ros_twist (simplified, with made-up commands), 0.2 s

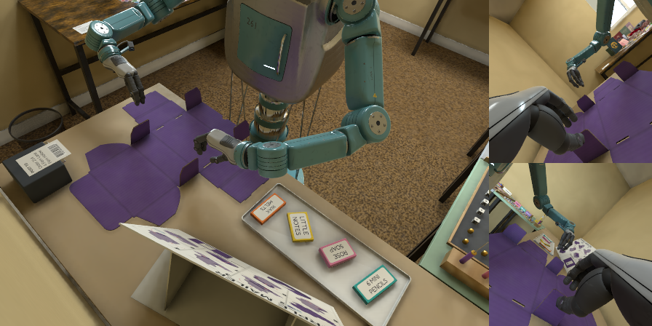R 502 -169 115, 9 48 -87, 16 86 49, 23, tips 15 27 125, 21 65 125, 4 65 125. L 505 139 115, 8 -48 -87, -15 86 -49, 22, tips 15 -28 124, 21 -65 125, 4 -65 125. Base. Camera 924 574 790, -52 -39 -76, -66 74 8

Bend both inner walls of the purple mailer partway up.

right_twist: {linear: {x: -0.100, y: -0.205, z: -0.014}, angular: {x: -0.33, y: 0.06, z: -0.03}}
right_gripper: {position: 0.022}
right_thumb: {thumb_x: -0.001, thumb_y: 0.006, thumb_z: 0.001}
right_index: {index_x: 0.000, index_y: 0.000, index_z: 0.000}
right_middle: {middle_x: 0.000, middle_y: 0.000, middle_z: 0.000}
left_twist: {linear: {x: -0.093, y: 0.208, z: -0.018}, angular: {x: 0.26, y: 0.04, z: -0.03}}
left_gripper: {position: 0.023}
left_thumb: {thumb_x: 0.000, thumb_y: 0.000, thumb_z: 0.000}
left_index: {index_x: 0.000, index_y: 0.000, index_z: 0.000}
left_middle: {middle_x: 0.000, middle_y: 0.000, middle_z: 0.000}
cmd_vel: {linear: {x: 0.000, y: 0.000}, angular: {z: 0.00}}
